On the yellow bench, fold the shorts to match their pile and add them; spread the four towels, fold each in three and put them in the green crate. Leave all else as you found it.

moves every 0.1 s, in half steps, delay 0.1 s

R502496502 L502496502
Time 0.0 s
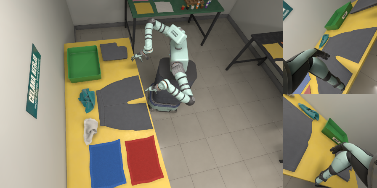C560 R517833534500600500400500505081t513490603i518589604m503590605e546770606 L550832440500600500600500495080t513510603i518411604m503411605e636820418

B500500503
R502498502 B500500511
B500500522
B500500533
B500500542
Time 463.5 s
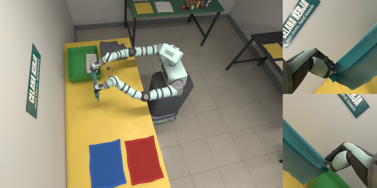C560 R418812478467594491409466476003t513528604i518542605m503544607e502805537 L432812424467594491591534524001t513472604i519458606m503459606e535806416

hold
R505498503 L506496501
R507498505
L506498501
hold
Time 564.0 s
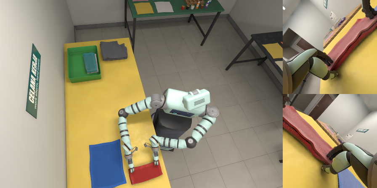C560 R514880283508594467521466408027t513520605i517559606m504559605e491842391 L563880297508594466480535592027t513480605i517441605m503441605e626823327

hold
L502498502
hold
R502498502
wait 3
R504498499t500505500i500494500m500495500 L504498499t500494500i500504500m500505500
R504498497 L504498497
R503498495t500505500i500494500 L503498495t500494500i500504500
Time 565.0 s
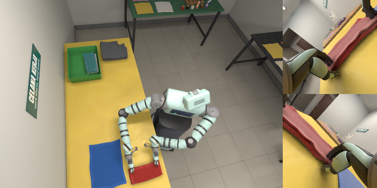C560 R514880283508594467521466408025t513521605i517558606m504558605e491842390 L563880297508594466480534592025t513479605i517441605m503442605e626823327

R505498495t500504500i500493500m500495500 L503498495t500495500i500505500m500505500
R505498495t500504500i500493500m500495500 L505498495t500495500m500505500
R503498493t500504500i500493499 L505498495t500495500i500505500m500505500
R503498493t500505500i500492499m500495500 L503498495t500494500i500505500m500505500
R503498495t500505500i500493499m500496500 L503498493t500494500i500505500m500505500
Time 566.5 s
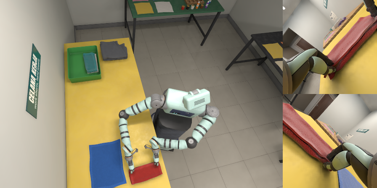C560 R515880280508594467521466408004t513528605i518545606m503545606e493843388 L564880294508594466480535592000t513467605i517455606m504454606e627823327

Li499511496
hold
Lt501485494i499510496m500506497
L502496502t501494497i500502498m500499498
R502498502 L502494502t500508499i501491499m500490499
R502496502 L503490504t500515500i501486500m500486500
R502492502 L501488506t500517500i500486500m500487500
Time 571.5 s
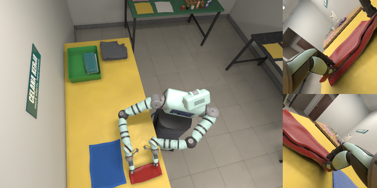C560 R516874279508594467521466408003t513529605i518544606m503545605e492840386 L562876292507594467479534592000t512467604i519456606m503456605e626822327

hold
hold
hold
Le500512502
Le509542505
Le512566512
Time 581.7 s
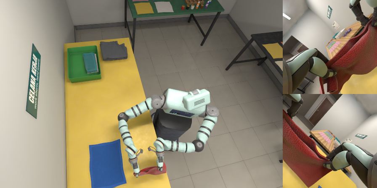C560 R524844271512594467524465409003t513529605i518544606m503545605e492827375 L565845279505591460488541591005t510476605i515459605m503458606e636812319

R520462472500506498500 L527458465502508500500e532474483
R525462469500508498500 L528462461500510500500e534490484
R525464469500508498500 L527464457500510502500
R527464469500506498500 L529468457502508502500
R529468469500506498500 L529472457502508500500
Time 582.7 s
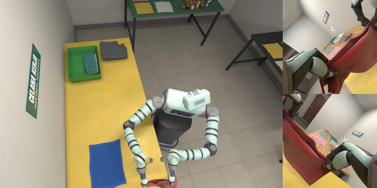C560 R537827253513594467512466407003t512529605i518544606m503545605e505819354 L579827255499593462503538593005t511476605i515459605m503458606e654802311

R531472470498508498500 L531474458500508500500
R531474470500510498500 L533474456500510500500
R533474470500510500500 L533474456498510500500
R535474470498510500500 L535476456498510500500
R535476470498510500500 L535478456500510500500
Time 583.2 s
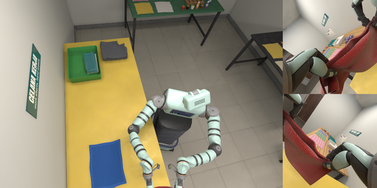C560 R545820244511594467504466406003t512529605i518544606m503545605e515814345 L588820242496593463511537592005t511476605i515459605m503458605e661800310

R536478472500510500500 L535478458500510502500
R536478472500510500500 L535476458498510502500
R538478471498508500500 L535478456498508500500
R538480471498508500500 L535480458500508500500
R534482472500508498500 L532482460500508500500
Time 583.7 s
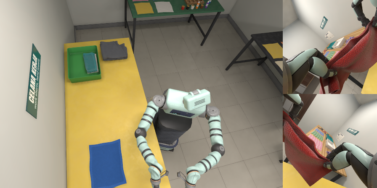C560 R555814235508594466496466406003t512529605i518544606m503545605e528808337 L597815229492593464520537591005t512476605i515459605m503458605e665798310

R527486479500508498500 L525486469498508500500
R518490489498506500500 L517490483
L509494494
hold
hold
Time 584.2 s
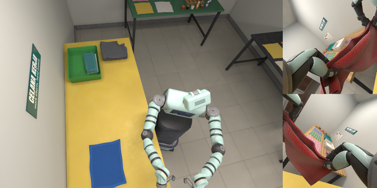C560 R561812229507593465491466407003t512529605i518544606m503545605e538803333 L603812221490593464525537589005t512476605i515459605m503458605e665797310

hold
hold
hold
R501496506 L501498506
R501496508
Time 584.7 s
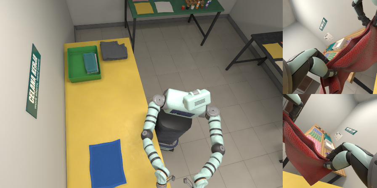C560 R561812229507593465491465407003t512529605i518544606m503545605e538803333 L603813221490593464524538589005t512476605i515459605m503458605e665797310

L501496506
hold
R501498504
hold
B499499499
B494496494
B485491486
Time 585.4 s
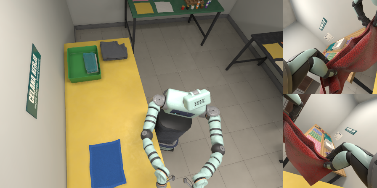C560 R561812229507593465490465407003t512529605i518544606m503545605e537804334 L603813221490593464525538589005t512476605i515459605m503458605e665797310

B476487477
B468483470
Ri499489496 L496490515 B461478464
B454475458
B449473453
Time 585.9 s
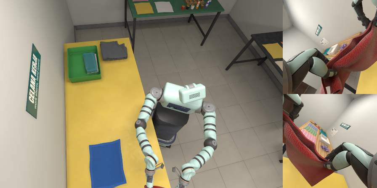C560 R538812252503593464482465408003t511529605i518544606m503545605e524804358 L579812240486593465533538587005t512476605i515459605m503458605e650797322

Rt503518494m501493497 B446471449
B443470446
B441470445
Ri497490496 B442470446
Rt503519494 B444470447
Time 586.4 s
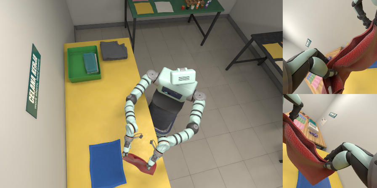C560 R498812306496593464464465414003t511528605i519542606m503545606e506804412 L535813286480593468550538578004t513476605i514459605m503459605e621797352

B446471450
B450474454
B456477458
B463480465
B470483472
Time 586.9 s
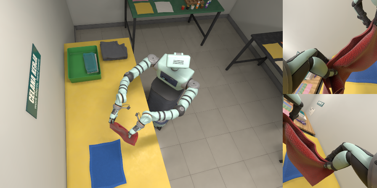C560 R471812363490593465448465422003t510529605i517542606m503546606e499804465 L504812336474593472563538568004t513476605i514459605m503459605e601797385

B479488480
B487493488
B495496494
B499494495
B499487490
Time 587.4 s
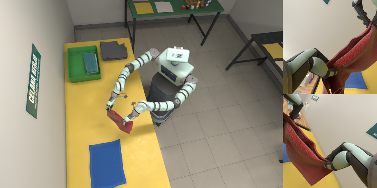C560 R464812385487593466443465426003t510529605i517542606m503546606e499804485 L495812356472593474568538563004t513476605i514459605m503459605e594797398

L499494508500502500500 B496477482
B494468475
B493459469
B491452464
B489446459
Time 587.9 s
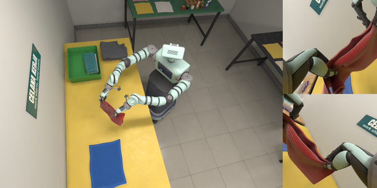C560 R446812408484593467437465430003t509529605i517542605m503546606e488804506 L475812377470593477573538557004t514476605i514459605m503459605e577797411

B488442454
B488438451
B487436449
B486435449
B486434449
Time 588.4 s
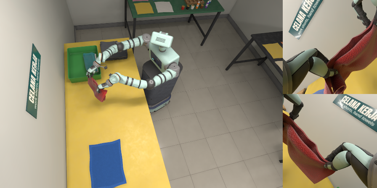C560 R411812467479593471426465443003t509529605i517542605m503546606e470804556 L434813431467593483582537543004t514476605i514459605m503460605e541797447

B487436450
B488439452
B489444455
B490449460
B491455465
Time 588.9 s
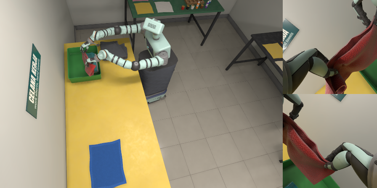C560 R386812537474593475416465458003t508529605i517542605m503546606e462804613 L402813498464593489589537527004t515476605i514459605m503460605e510797492

B493462471
B495471477
B496480484
B498489491
hold
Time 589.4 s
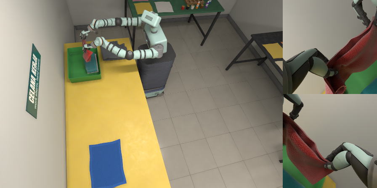C560 R379812577472593478412465467003t508529605i517542605m503546606e462804643 L390812536463593493591537517004t515476605i514459605m503460605e498797518

hold
hold
hold
hold
hold
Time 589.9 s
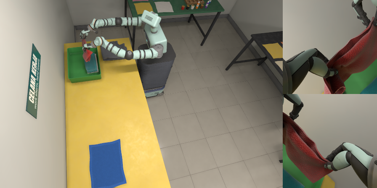C560 R379812577471593478412465467003t508529605i517542605m503546606e462804645 L390813536463593494591537517004t515476605i514459605m503460605e497797520

hold
hold
hold
hold
hold
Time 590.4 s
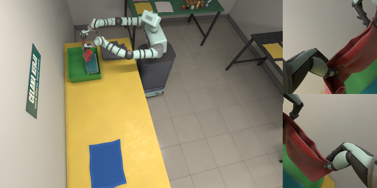C560 R379812578471593478412465467003t508529605i517542605m503546606e462804645 L390813537463593494591537517004t515476605i514459605m503460605e497797520

hold
hold
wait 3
R504500501 L504500501
R502514502e496524489 L502512500e491530506
R500532500e490552488 L502532500e484560503
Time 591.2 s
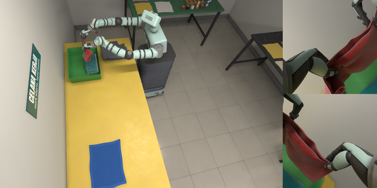C560 R379812578471593478412465467003t508529605i517542605m503546606e462804645 L390813537463593494591537517004t515476605i514459605m503460605e497797520

R498548498500500498500e486568490 L500550500500500498500e481578497
R498552500e483572493 L498552498e481580495
R502544502e483568497 L500544500500500500500e483572493
R506530501e483558495 L504532501e483562493
R507528503e483556493 L508528501e483562495
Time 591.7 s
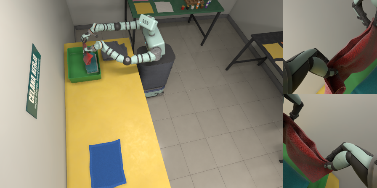C560 R378826577473594478412466467003t508529605i517542605m503546606e458822644 L389826536464593494592536517004t515476605i514459605m503460605e493817518

R504530501e483556493 L506528501e481562497
R504530501e482558491 L504530501e479562497
R504530501e482560491 L504530499e480566499
R504526501e482558489 L504526501e478568502
R509514503e481554485 L507514503500500502500e476562504
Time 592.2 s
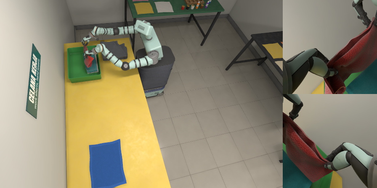C560 R378836577472594478412466467003t508529605i517542605m503546606e453839644 L390836536464593494592536517004t515476605i514459605m503460605e488835515

R511496502500500502500e487536484 L511496502e479544510
R508488501e496512487 L508488501498500502500e490518512
hold
L507496503
R502502502
